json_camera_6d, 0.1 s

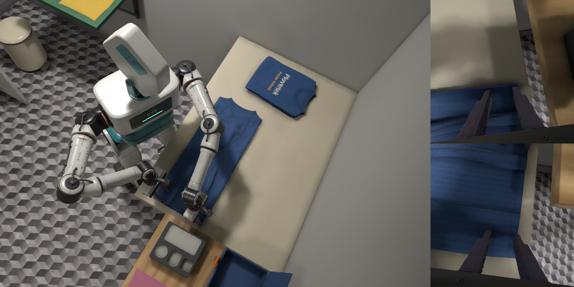R -251 242 1622, 15 52 84, -49 78 -39, 44. L -67 344 1596, 12 50 86, -49 78 -39, 42. Base. Camera 2405, 9 -40 -91
{"right": {"position": [-0.251, 0.242, 1.622], "rotation": [0.859, 0.355, -0.369, -0.490, 0.780, -0.389], "gripper": 0.044}, "left": {"position": [-0.067, 0.344, 1.596], "rotation": [0.865, 0.371, -0.340, -0.488, 0.780, -0.391], "gripper": 0.042}, "base": [0.000, 0.000, 0.000]}

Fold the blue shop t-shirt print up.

{"right": {"position": [-0.251, 0.243, 1.624], "rotation": [0.859, 0.355, -0.369, -0.490, 0.780, -0.390], "gripper": 0.044}, "left": {"position": [-0.067, 0.345, 1.598], "rotation": [0.864, 0.371, -0.340, -0.488, 0.780, -0.391], "gripper": 0.042}, "base": [0.000, 0.000, 0.000]}
